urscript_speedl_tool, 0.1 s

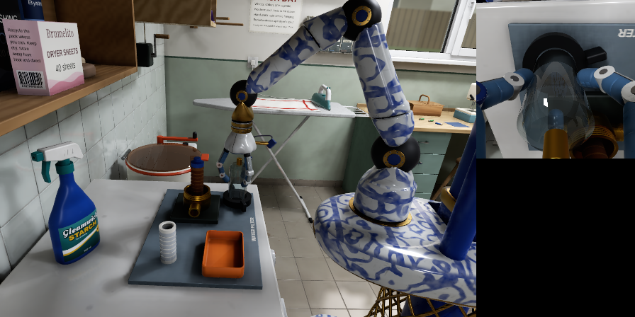R 24 406 829, 0 100 -1, -49 0 -87, 49, tips 0 -32 146, 28 16 146, -28 17 146. Base. Camera 500, 2 38 92, 100 -6 0

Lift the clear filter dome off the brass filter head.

speedl(in_tool([0.000, 0.000, 0.000, 0.00, 0.00, 0.00]), a=5)
rq_move(160)
set_thumb([0.000, -0.017, 0.002])
set_index([0.019, 0.015, 0.004])
set_middle([-0.020, 0.016, 0.003])
set_base([0.000, 0.000, 0.00])
